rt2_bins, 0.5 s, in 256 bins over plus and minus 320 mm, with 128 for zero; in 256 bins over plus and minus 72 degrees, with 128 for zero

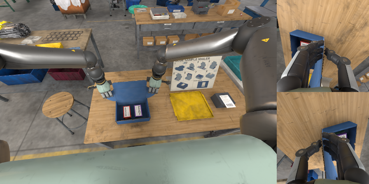R 534 -152 978, 1 7 -100, -98 21 0, 0, tips 0 -8 144, 23 5 146, 0 6 145, -23 7 146. L 530 163 979, 0 -6 -100, 98 22 -1, 0, tips 0 10 144, 23 -4 146, 0 -5 146, -23 -5 146. Base. Head -6 56. Camera 127 -7 1583, 55 -6 -83, -10 -99 0

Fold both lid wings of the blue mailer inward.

0 119 132 128 132 135 77 255 128 128 128 128 128 128 128 128 128 128 127 128 119 124 128 124 135 180 255 128 128 128 128 128 128 128 128 128 128 128 128 128 128 128 128 128
